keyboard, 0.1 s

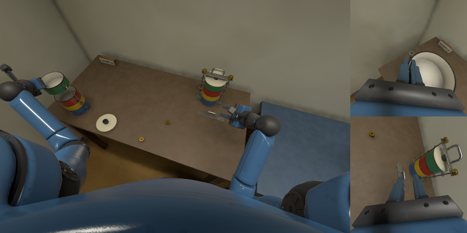R 241 589 367, -34 66 67, 27 -61 74, 26. L -678 539 502, -37 58 72, 89 1 45, 8. Base. Camera 1537, 0 87 50, 100 0 0

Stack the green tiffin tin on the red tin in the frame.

L> f4 x7
